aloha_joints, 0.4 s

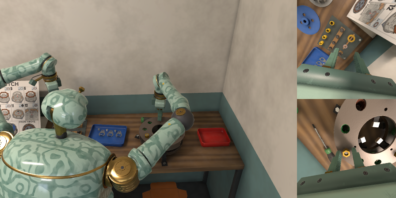R joints 126 34 -105 72 -110 111 82, 637 -249 116, 0 0 -100, -99 -13 0, 30. L joints 142 52 -102 103 -110 125 -40, 502 268 200, 1 0 -100, 73 68 0, 44. Torso joints 170. Base. Camera -512 -495 991, 81 22 -55, 27 -96 2
[2.473, 0.912, -1.773, 1.806, -1.922, 2.186, -0.698, 0.40, 2.205, 0.598, -1.832, 1.254, -1.922, 1.944, 1.429, 0.27, 0.170, 0.000, 0.000, 0.000]

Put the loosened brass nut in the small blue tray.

[2.473, 0.912, -1.773, 1.806, -1.922, 2.186, -0.698, 0.40, 2.155, 0.606, -1.746, 1.253, -2.009, 2.005, 2.398, 0.27, 0.170, 0.000, 0.000, 0.000]
